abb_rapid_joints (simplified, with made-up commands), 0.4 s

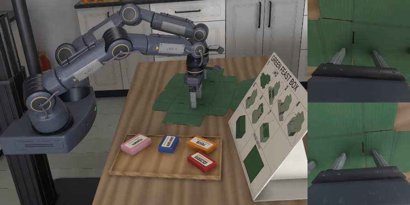R joints -20 69 2 44 -22 75 42, 628 -4 15, 1 0 -100, -25 -97 0, 81. L joints -4 61 -2 46 -19 73 -6, 658 196 15, 1 0 -100, -25 -97 0, 81. Torso joints 414. Base. Camera 616 -1375 699, -11 89 -45, 99 8 -8
T_ROB_R: MoveAbsJ [-19.7,68.5,2.3,44.4,-21.8,75.1,42.1], v10, fine, tool0;
T_ROB_R: g_MoveTo 80.9;
T_ROB_L: MoveAbsJ [-3.8,61.2,-2.3,46.5,-18.7,73.4,-6.2], v10, fine, tool0;
T_ROB_L: g_MoveTo 80.9;
Set_torso [414.5];
Set_base [0.0,0.0,0.0];

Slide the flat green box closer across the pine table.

T_ROB_R: MoveAbsJ [-21.3,62.0,2.6,59.6,-22.7,68.1,42.5], v200, fine, tool0;
T_ROB_R: g_MoveTo 81.0;
T_ROB_L: MoveAbsJ [-4.5,50.5,-4.1,67.7,-18.7,63.7,1.0], v300, fine, tool0;
T_ROB_L: g_MoveTo 81.0;
Set_torso [413.6];
Set_base [0.2,0.0,0.0];
